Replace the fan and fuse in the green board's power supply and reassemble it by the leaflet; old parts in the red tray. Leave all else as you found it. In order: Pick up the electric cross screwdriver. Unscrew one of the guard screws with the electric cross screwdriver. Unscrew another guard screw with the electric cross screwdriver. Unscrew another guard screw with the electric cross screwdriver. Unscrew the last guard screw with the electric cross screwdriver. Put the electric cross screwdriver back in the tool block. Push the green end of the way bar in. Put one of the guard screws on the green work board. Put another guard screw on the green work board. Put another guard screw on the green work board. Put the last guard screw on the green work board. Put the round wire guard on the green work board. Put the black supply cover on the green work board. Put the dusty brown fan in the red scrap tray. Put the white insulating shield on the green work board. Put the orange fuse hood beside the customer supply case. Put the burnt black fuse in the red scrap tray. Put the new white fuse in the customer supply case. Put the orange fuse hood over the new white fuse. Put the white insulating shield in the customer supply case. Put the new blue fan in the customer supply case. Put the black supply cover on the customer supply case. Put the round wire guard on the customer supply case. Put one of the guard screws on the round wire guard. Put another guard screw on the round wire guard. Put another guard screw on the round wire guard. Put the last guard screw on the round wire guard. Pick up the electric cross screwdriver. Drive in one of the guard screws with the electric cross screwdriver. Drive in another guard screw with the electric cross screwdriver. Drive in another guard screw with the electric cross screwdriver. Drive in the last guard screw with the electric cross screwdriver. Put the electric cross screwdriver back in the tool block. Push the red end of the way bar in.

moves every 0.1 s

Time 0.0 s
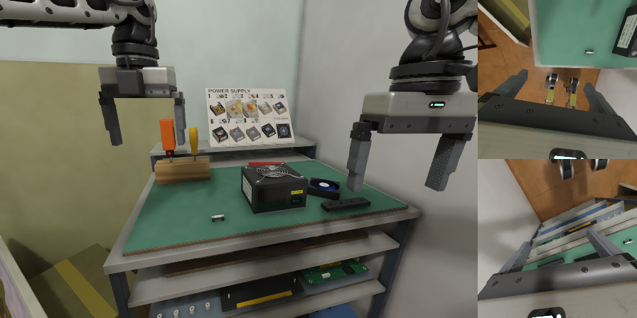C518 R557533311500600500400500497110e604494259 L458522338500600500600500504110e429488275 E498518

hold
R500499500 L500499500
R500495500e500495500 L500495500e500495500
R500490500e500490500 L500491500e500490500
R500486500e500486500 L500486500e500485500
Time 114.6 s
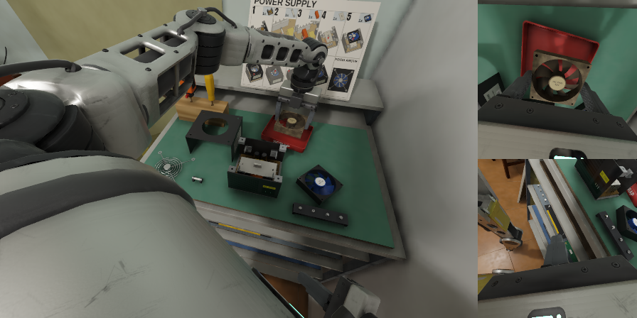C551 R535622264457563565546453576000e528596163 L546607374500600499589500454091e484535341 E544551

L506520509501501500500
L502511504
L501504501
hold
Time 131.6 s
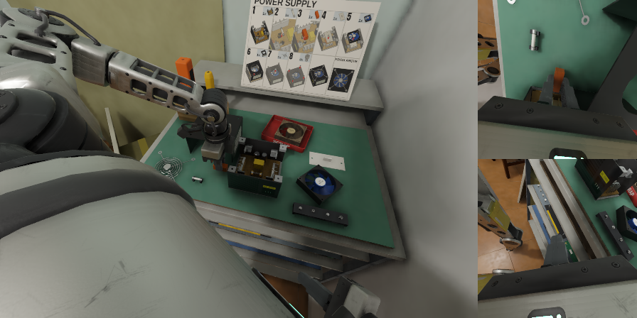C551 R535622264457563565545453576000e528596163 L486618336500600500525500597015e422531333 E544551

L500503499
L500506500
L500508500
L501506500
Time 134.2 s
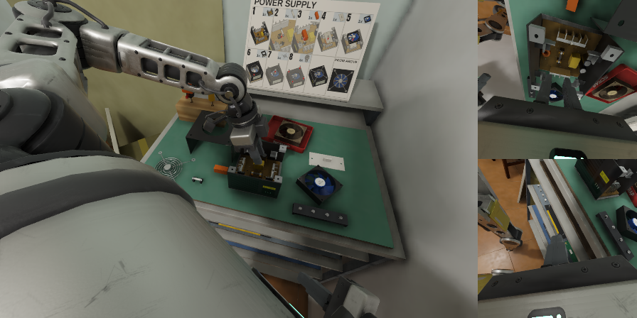C551 R535622264457563565545453576000e528596163 L515601330533594491525500597022e427529336 E544551

L500509500
L500519501
L500527500
L500530500
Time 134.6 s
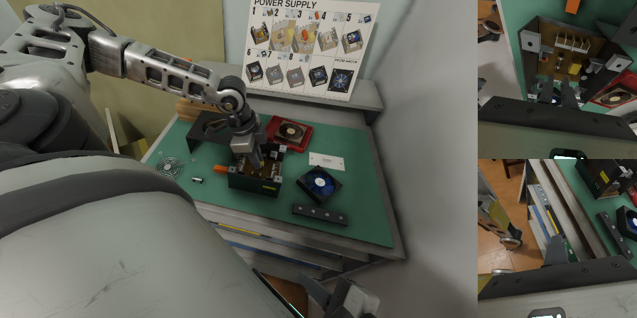C551 R535622264457563565545453576000e528596163 L515609330534594491525500597015e429531337 E544551

L499528500
L499522500
L500515499e506502503
L500508500e505500502
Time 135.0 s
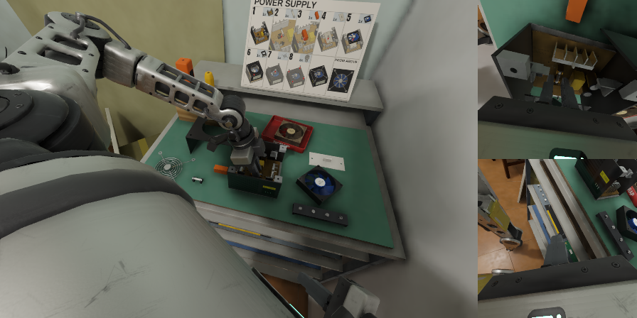C551 R535622264457563565545453576000e528596163 L515618330533594491525500597015e432534338 E544551

Le502498501
hold
hold
L500499500500500500484
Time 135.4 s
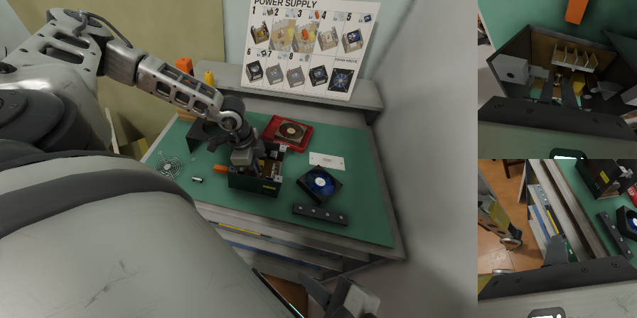C551 R535622264457563565545453576000e528596163 L515619330534594491525500597015e433533339 E544551

hold
hold
hold
L500498500
L500489500
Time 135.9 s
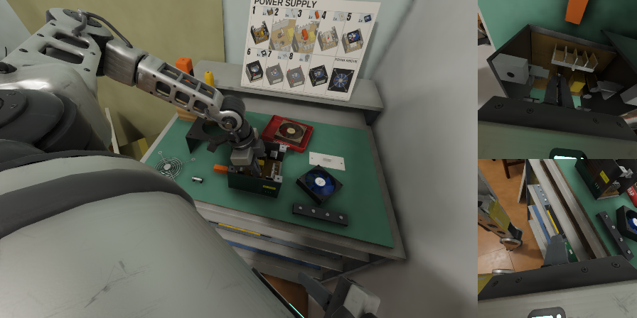C551 R535622264457563565545453576000e528596163 L515619330534594491525500597005e433533339 E544551

L500478500
L500473500
L501472500
L500472500
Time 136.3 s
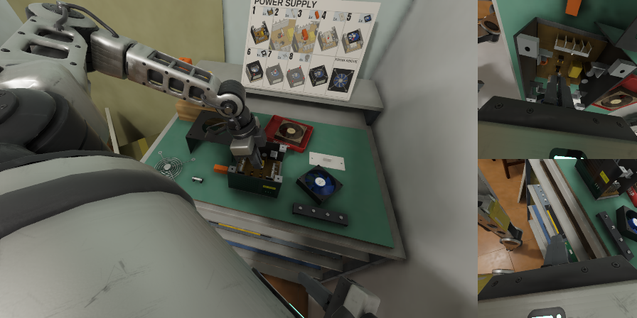C551 R535622264457563565545453576000e528596163 L515609330534594491525500597005e429530337 E544551

L500473501
L503479509
L507486519
L512495530
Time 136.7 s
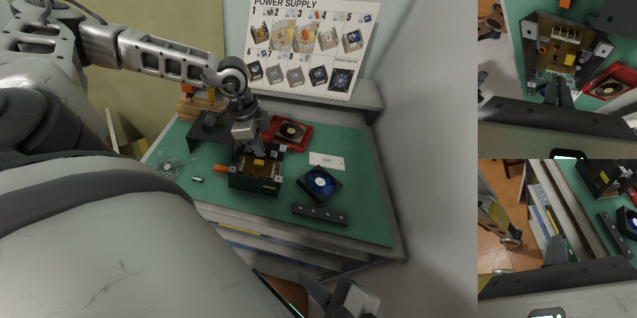C551 R535622264457563565545453576000e528597163 L516598334533594491525500597005e428529336 E544551

L515501540
L516506544
L516508545501501500500e527500510
L516510544e529501510
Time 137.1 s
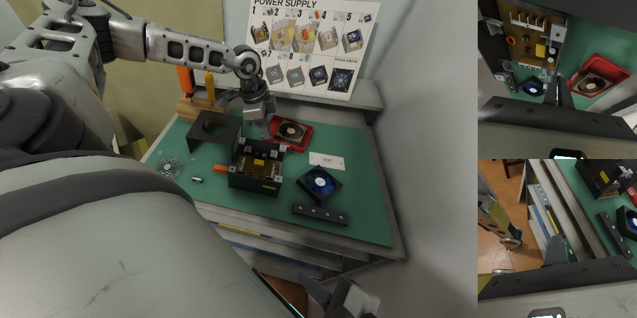C551 R535622264457563565545453576000e528596163 L523600353533594491526500596005e438528341 E544551

L516512544e529504509
L515514544e531507507
L515514544
L514516540
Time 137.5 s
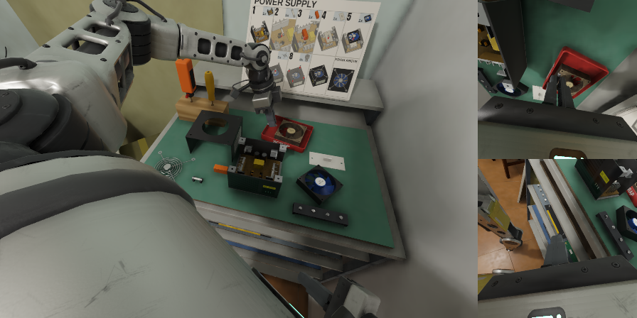C551 R535622264457563565545453576000e528596163 L530606372533594491527500596005e452531344 E544551

L512518534
L508519523
L504516513
L501510506
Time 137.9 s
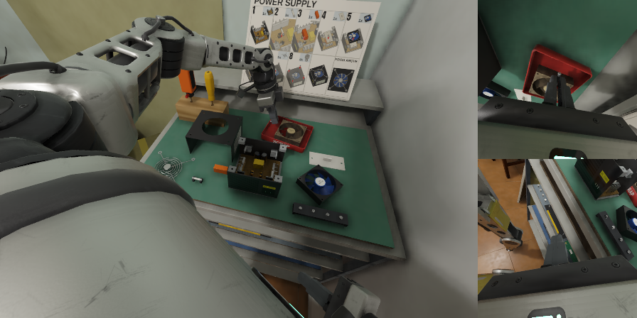C551 R535622264457563565546453576000e528596163 L534613383533594491526500596005e464538344 E544551

L501503502500501500500
L500500500
L500500500500500500500
hold
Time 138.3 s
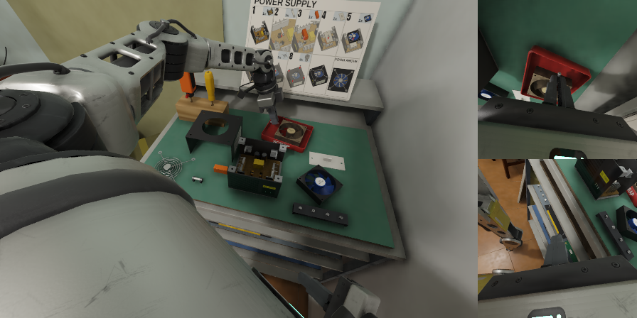C551 R535622264457563565546453576000e528596163 L534614383533594491527500596005e465538344 E544551

hold
hold
L500502500
L500504501
L500509501
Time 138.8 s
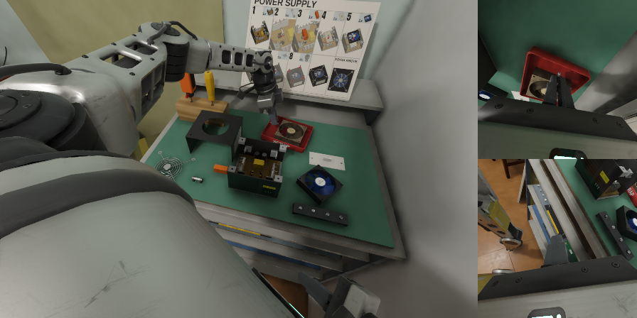C551 R535622264457563565545453576000e528596163 L534615384533594491527500596005e465539344 E544551

L500514500
L500517500
L500515500
L500509500
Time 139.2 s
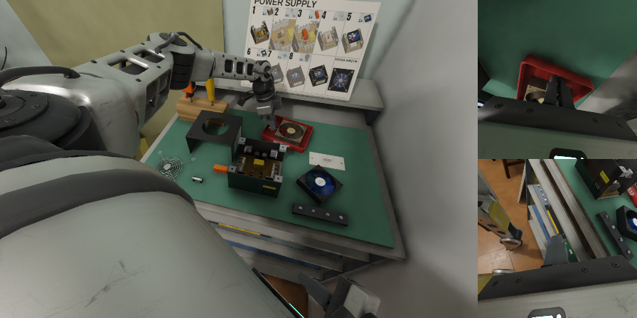C551 R535622264457563565545453576000e528596163 L534622384533594491527500596005e467543343 E544551

L500503500
hold
hold
L500500500500500500511
hold
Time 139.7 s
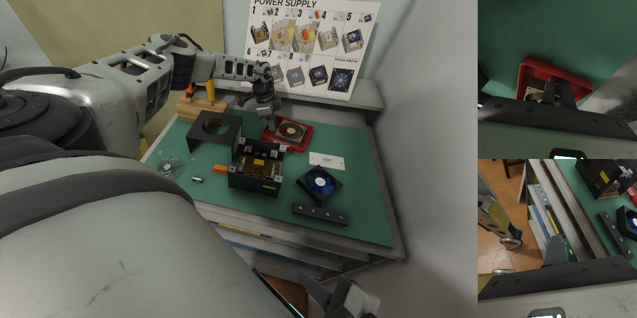C551 R535622264457563565545453576000e528596163 L534622384533594491527500596016e467543343 E544551

L500498500
L500486500
L499473499
L494467495
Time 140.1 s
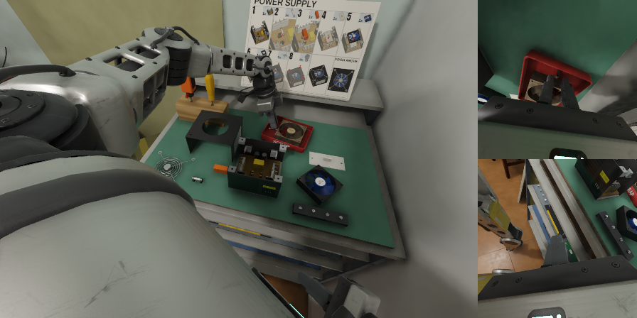C551 R535622264457563565545453576000e528596163 L534618384533594491527500596016e465540344 E544551

L487467489
L477471481500499500500
L470476473e453480495
L466483469499499500500
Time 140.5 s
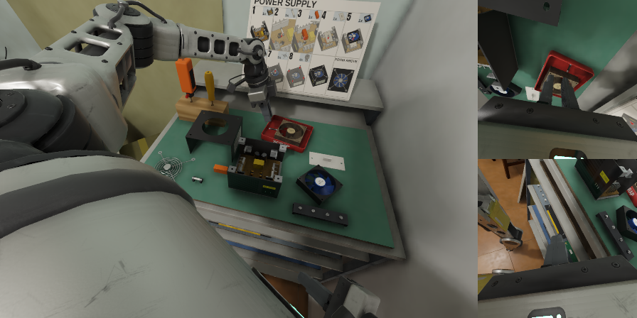C551 R535622264457563565545453576000e528596163 L525604376533594492526499597016e448531343 E544551

L464488467
L463493467
L462495467499499500500
L462497466
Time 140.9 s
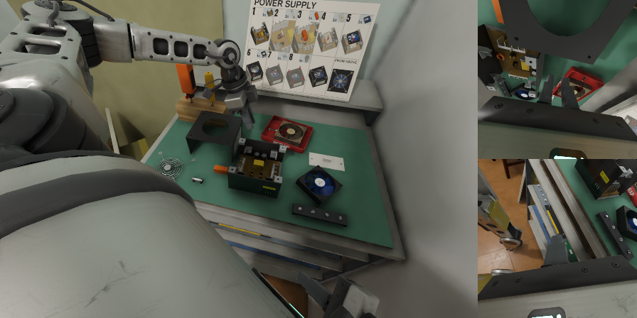C551 R535623264457563565545453576000e528596163 L509600361534594492524500597016e427530336 E544551

L463498466500499501500
L463500467
L462502467499499500500e463507466
L462504467e464509461
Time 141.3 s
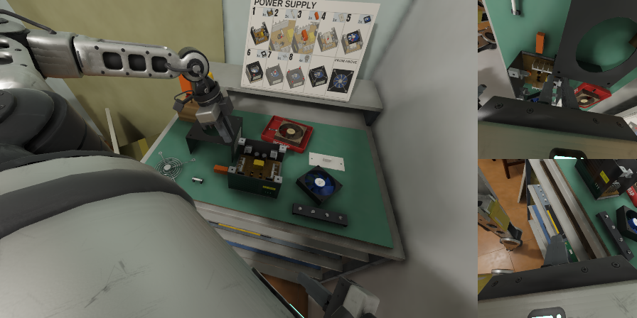C551 R535622264457563565545453576000e528596163 L492599346534594493523499597016e409531322 E544551

L463507467e468508460
L465513468500499500500e472504459
L466519470e478501461
L472526475e485500470
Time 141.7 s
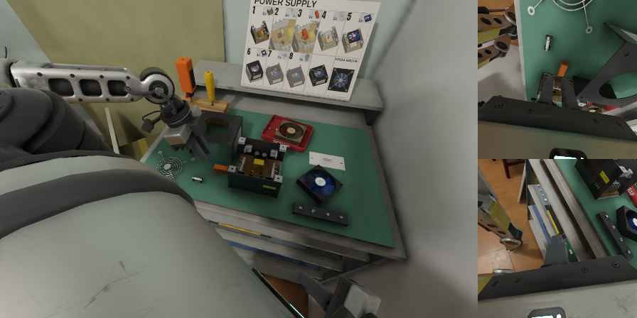C551 R535622264457563565545453576000e528597163 L476604332534594493521499598016e396533304 E544551

L479531481499500501500
L487528489
L494522495
L498512499
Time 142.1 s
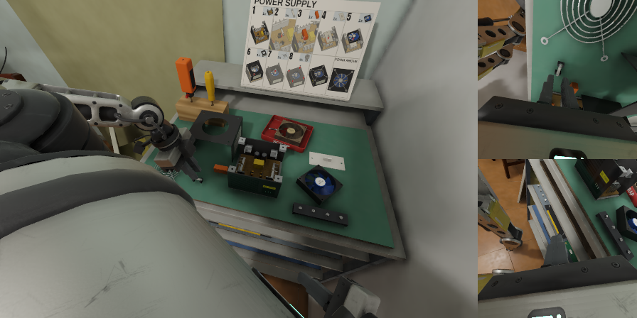C551 R535622264457563565545453576000e528596163 L470616327533594493522500598016e394532301 E544551

hold
L500500500
hold
hold
L500503501500502500500
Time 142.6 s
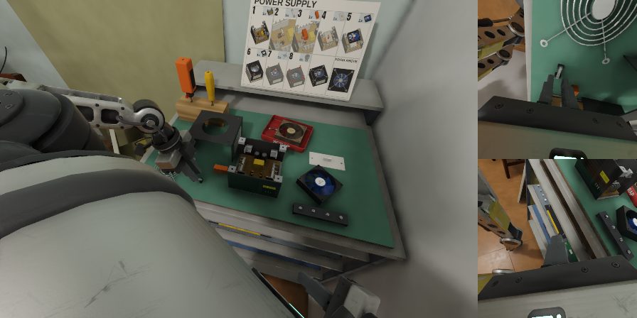C551 R535622264457563565545453576000e528596163 L470617327533594493522500598016e395532302 E544551

L500506502500503500500
L500509501500502500500
L500510500
L500506500
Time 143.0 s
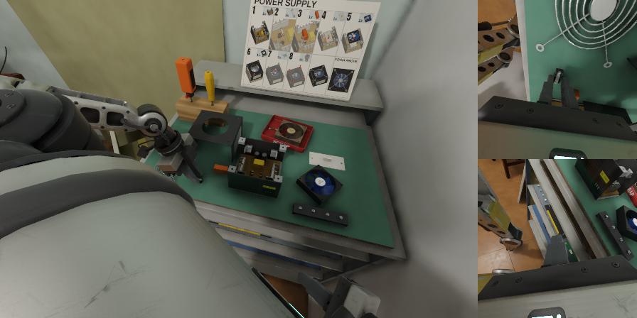C551 R535622264457563565545453576000e528596163 L470621327533594492524500597016e396532304 E544551

hold
hold
L500500500500500500484
hold
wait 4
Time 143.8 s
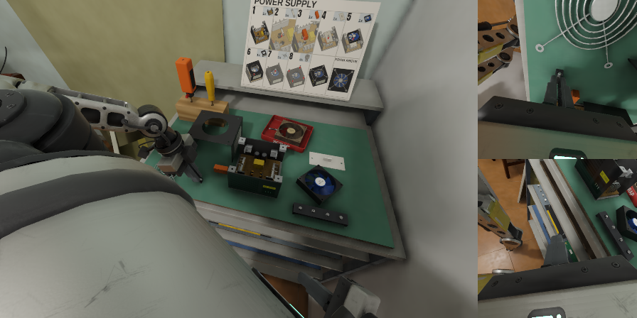C551 R535622264457563565545453576000e528596163 L470621327533594492524500597005e396532305 E544551

hold
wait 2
L500497500
L500492500
L504480500
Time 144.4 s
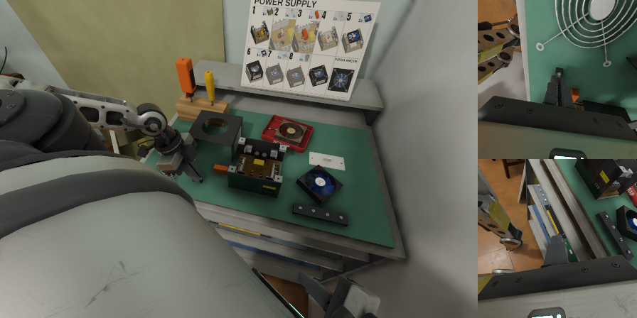C551 R535622264457563565545453576000e528596163 L470619327533594492524500597004e396532304 E544551

L510469500
L521466501
L532468503
L540475503
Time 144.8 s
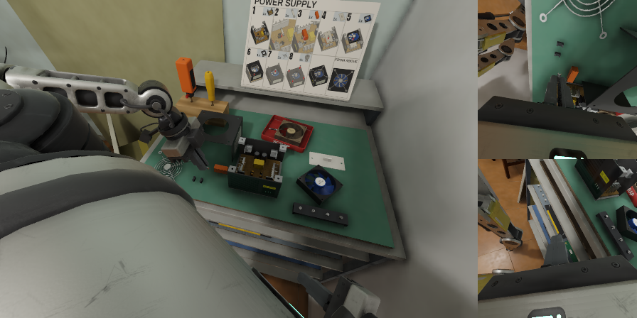C551 R535622264457563565545453576000e528596163 L479605328533594492524500597004e397532306 E544551

L544482503
L546486503
L546489504
L545493503
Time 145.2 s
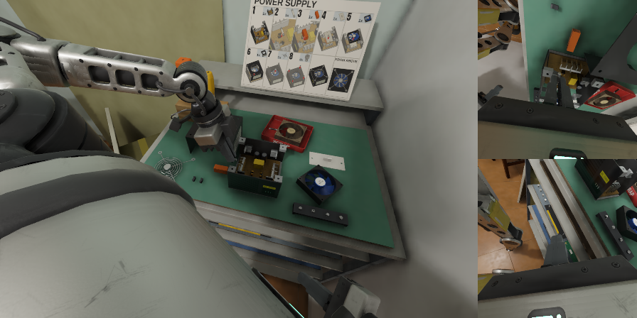C551 R535622264457563565545453576000e528596163 L499599329533594491525500597004e411531324 E544551

L543495503
L535500503
L524505502
L512507501
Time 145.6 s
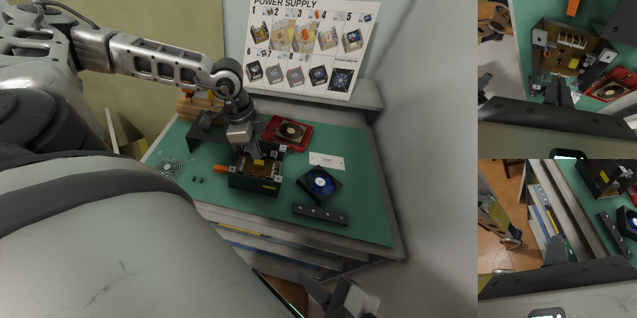C551 R535622264457563565546453576000e528596163 L514599330533594492524500597004e426530335 E544551

L503506500e504498503
hold
hold
L500501500500501500500
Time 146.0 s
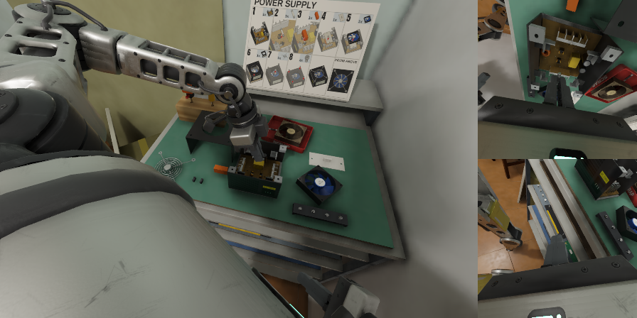C551 R535622264457563565545453576000e528596163 L515601330533594492524500597004e427530336 E544551

hold
hold
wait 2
L499501500
L499505500
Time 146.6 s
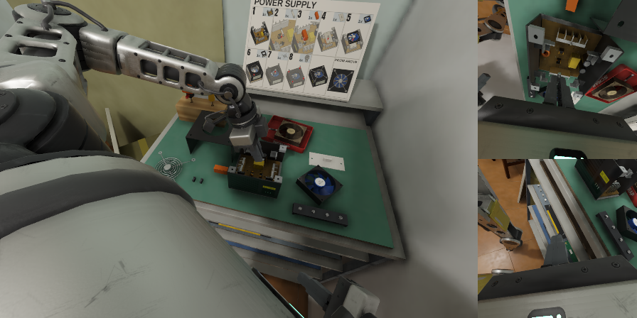C551 R535622264457563565545453576000e528596163 L515601330533594491525500597004e427530336 E544551

L500516500
L500526500
L500529499
L500527500
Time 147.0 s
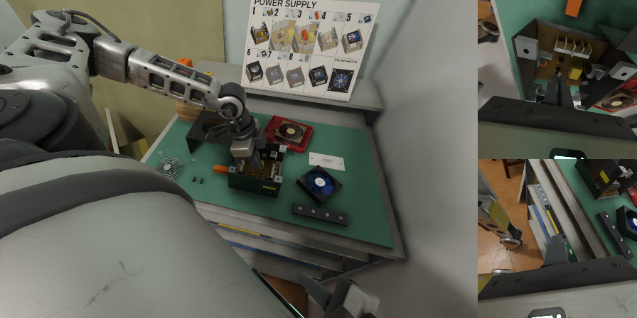C551 R535622264457563565545453576000e528596163 L515612330533594491525500597004e429533337 E544551

L500522500
L499515500
L500510500
L500508500
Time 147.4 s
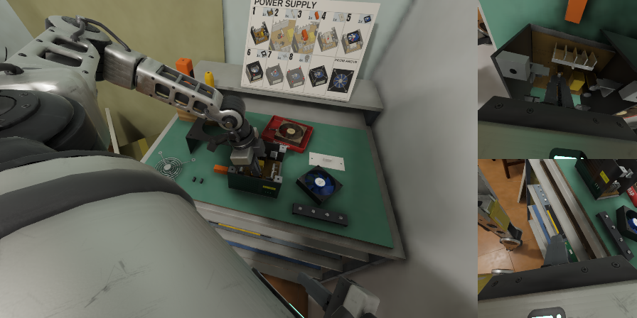C551 R535622264457563565545453576000e528596163 L515619330533594491525500597004e432535338 E544551

L500507500
L499508500e503499502
hold
hold
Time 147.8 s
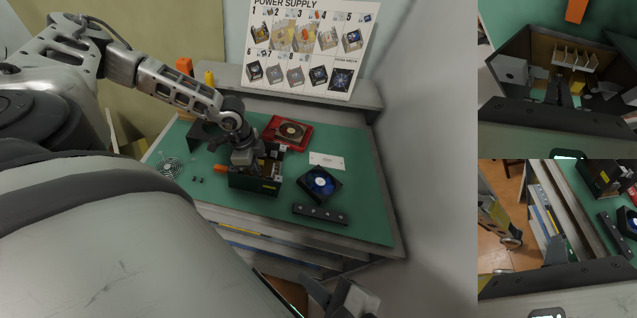C551 R535622264457563565545453576000e528597163 L515619330534594492525500597004e432534339 E544551

L499504500
L499503500
hold
hold
L500500500500500500500
hold
hold
hold
L500500500500500500518
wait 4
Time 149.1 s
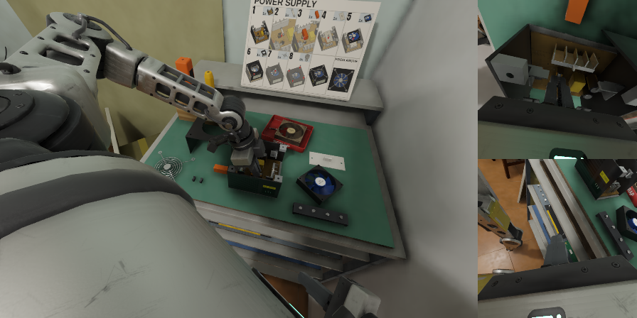C551 R535622264457563565545453576000e528597163 L515619330534594492525500597004e432534338 E544551

hold
hold
hold
L500496500
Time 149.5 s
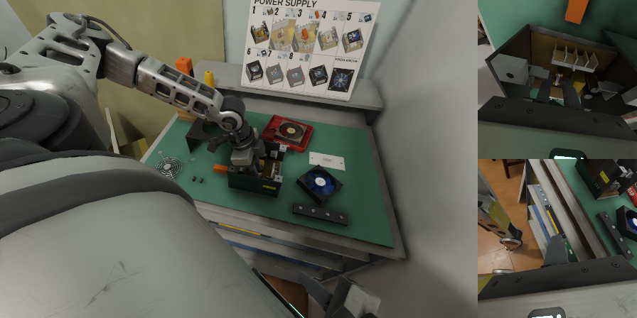C551 R535622264457563565545453576000e528597163 L515619330534594491525500597022e432534338 E544551

L499487500
L499478500
L500472500
L500471500
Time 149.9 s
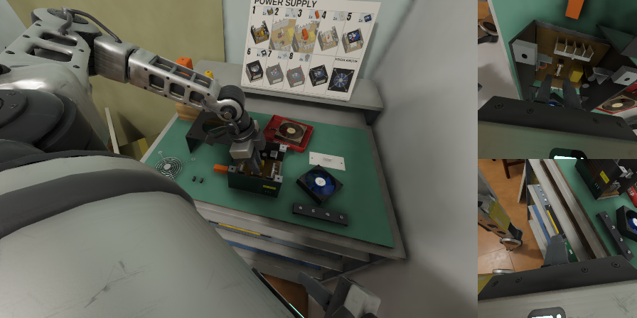C551 R535622264457563565545453576000e528597163 L515610330534594492525500597022e429532337 E544551

L500470500
L497472501500500502500
L490478502501500504500
L480485505502500507500
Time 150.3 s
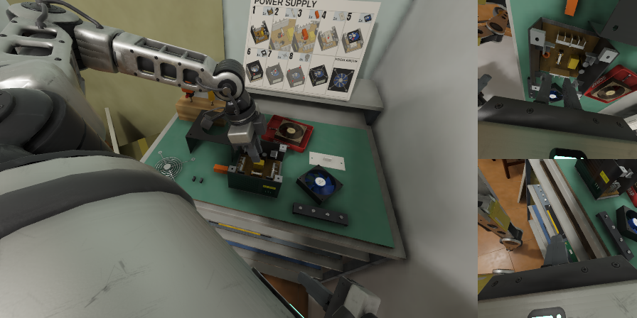C551 R535622264457563565545453576000e528597163 L514599330532594492525500597022e425530335 E544551

L467495507502500512500
L458506509503500515500
L455516510504500515500
L459524509504500514500
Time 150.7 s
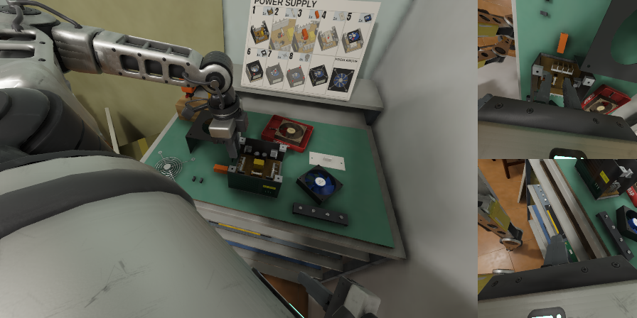C551 R535622264457563565545453576000e528597163 L496600334512599497525500597022e419530331 E544551

L471531506503500511500
L482534504502500507500
L492528503501500503500
L497519501500500501500
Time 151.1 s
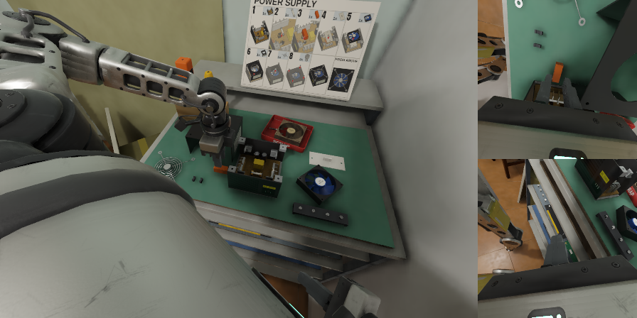C551 R535622264457563565545453576000e528596163 L487613336501600500525500597022e419532331 E544551

L499509500
hold
hold
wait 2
L501502500
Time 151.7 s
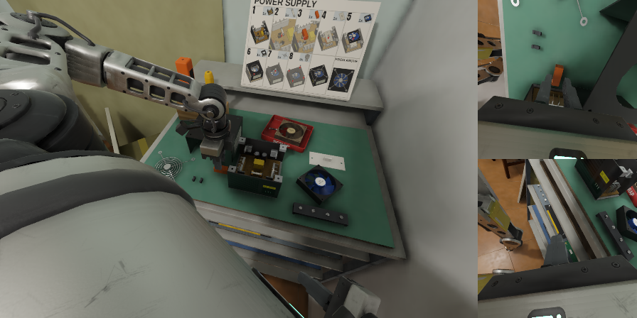C551 R535622264457563565545453576000e528597163 L486615336500600500525500597022e420532331 E544551

L501506499500499500500
L501512499e507500505
L500516500e508500505
L500511501
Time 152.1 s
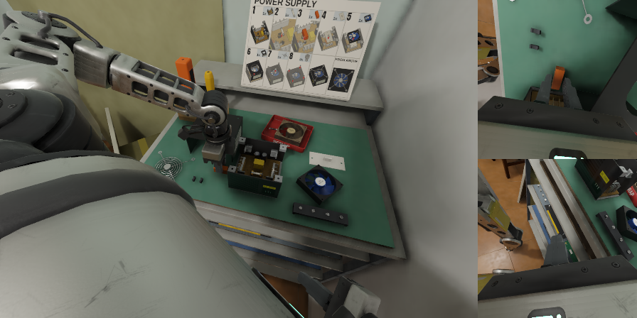C551 R535622264457563565545453576000e528596163 L487620336500600500524500597022e422532333 E544551

hold
hold
hold
L500500500500500500477
hold
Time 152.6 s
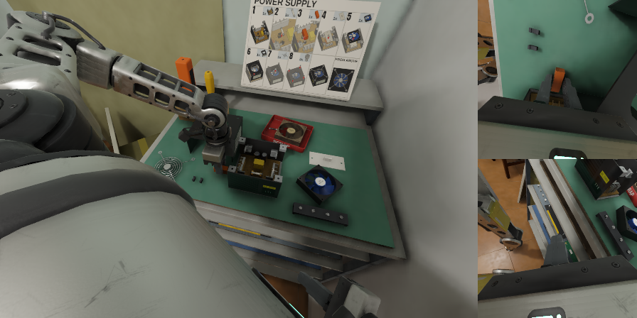C551 R535622264457563565545453576000e528597163 L487621336500600500524500597017e423533333 E544551

hold
hold
L500498500
L500495500
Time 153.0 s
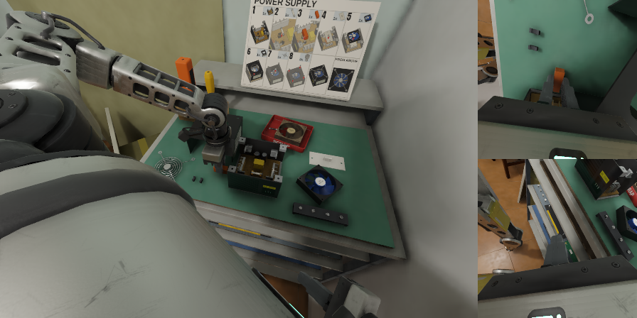C551 R535622264457563565545453576000e528597163 L487621336500600500524500597015e423533333 E544551

L501484500
L502468500
L504456499
L508450497
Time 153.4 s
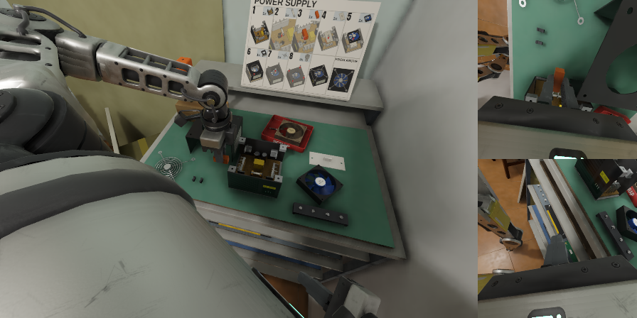C551 R535622264457563565545453576000e528597163 L488605336501600500524500597015e419531331 E544551

L516454496
L525463495
L534479493e533488519
L543497491500501500500
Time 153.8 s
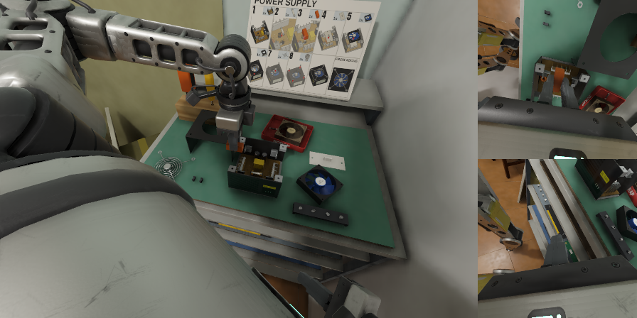C551 R535621264457563565545453576000e528596163 L501592333500600500524500597015e427526336 E544551

L544508491
L536514492
L523513495
L510509498
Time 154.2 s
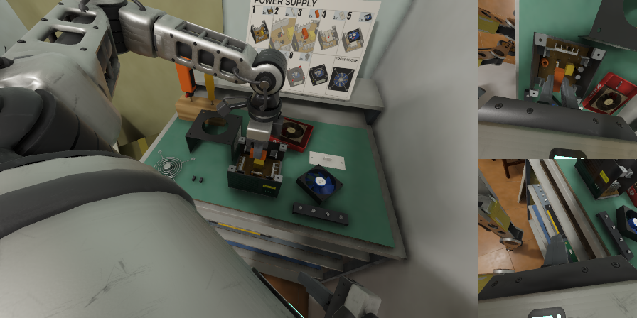C551 R535621264457563565546453576000e528597163 L514597330500600500525500597015e444525342 E544551

L502505499
hold
hold
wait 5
L500503501
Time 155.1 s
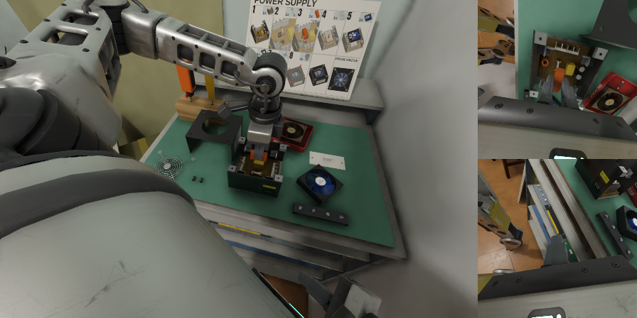C551 R535621264457563565545453576000e528597163 L514598330500600500525500597015e445526343 E544551

L500507501
L500520501
L500532500
L500536500
